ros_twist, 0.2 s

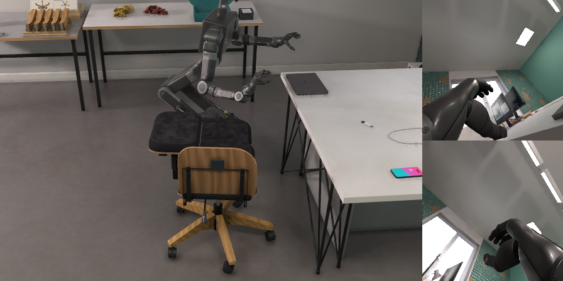R 489 -418 923, 96 21 21, -20 -4 98, 30, tips 15 24 124, 21 69 125, 4 69 125, -13 70 122, -27 72 109. L 536 309 884, 81 -54 -22, -19 12 -98, 84, tips 15 3 124, 21 -96 125, 4 -97 125, -13 -97 122, -28 -97 106. Base. Camera 957 -3204 2197, -25 81 -53, 96 29 1

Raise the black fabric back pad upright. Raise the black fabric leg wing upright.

right_twist: {linear: {x: 0.000, y: 0.000, z: 0.000}, angular: {x: 0.00, y: 0.00, z: 0.00}}
right_gripper: {position: 0.030}
right_thumb: {thumb_x: 0.000, thumb_y: 0.000, thumb_z: 0.000}
right_index: {index_x: 0.000, index_y: 0.000, index_z: 0.000}
right_middle: {middle_x: 0.000, middle_y: 0.000, middle_z: 0.000}
right_ring: {ring_x: 0.000, ring_y: 0.000, ring_z: 0.000}
right_little: {little_x: 0.000, little_y: 0.000, little_z: 0.000}
left_twist: {linear: {x: 0.000, y: 0.000, z: 0.000}, angular: {x: 0.00, y: 0.00, z: 0.00}}
left_gripper: {position: 0.084}
left_thumb: {thumb_x: 0.000, thumb_y: 0.000, thumb_z: 0.000}
left_index: {index_x: 0.000, index_y: 0.000, index_z: 0.000}
left_middle: {middle_x: 0.000, middle_y: 0.000, middle_z: 0.000}
left_ring: {ring_x: 0.000, ring_y: 0.000, ring_z: 0.000}
left_little: {little_x: 0.000, little_y: 0.000, little_z: 0.000}
cmd_vel: {linear: {x: -0.192, y: -0.091}, angular: {z: 0.05}}
